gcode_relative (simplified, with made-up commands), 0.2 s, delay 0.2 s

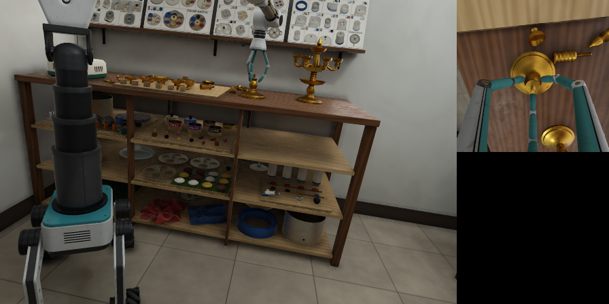R 280 -825 892, 0 0 -100, 43 -90 0, 42, tips 0 -27 200, 23 14 199, -24 14 200. Base. Camera -1129 -148 1016, 87 -36 -33, -34 -93 10

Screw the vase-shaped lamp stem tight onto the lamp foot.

G91 G1 X0.6 Y1.2 Z0.1 A0.0 B0.1 C-15.2 S25.9
M100 (thumb) 0.0 4.6 0.0
M100 (index) -3.2 -2.7 0.0
M100 (middle) 4.2 -2.5 0.0
